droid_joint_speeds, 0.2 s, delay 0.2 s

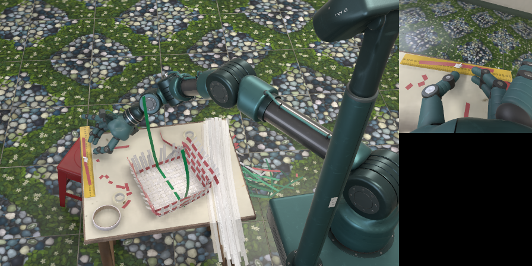R joints -35 82 53 -43 9 44, 560 659 47, -6 78 -62, 98 17 11, 24, tips 0 -22 145, 35 103 129, 12 20 147, -12 20 147, -35 103 129. Camera -636 563 1339, 67 -14 -73, -18 -98 2

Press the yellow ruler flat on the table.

[-0.04, 0.03, -0.03, -0.02, -0.03, -0.47, 0.89, 0.000, 0.006, -0.005, 0.000, -0.011, 0.004, 0.000, -0.009, 0.000, 0.000, -0.007, -0.005, 0.000, -0.015, 0.015]
